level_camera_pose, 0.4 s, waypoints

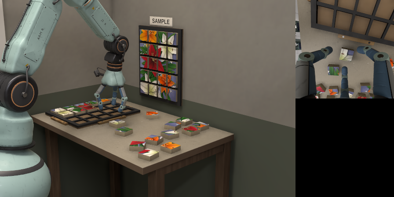R -148 460 1623, -10 99 5, 91 7 41, 71, tips 0 -43 146, 38 22 147, -38 21 147. Base. Camera 542, 0 26 97, 100 1 0
R463615656490599505591507541071t500500500i500500500m500500500 B500500500

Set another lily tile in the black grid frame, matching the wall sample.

R499615642486599495586514548071i500500501
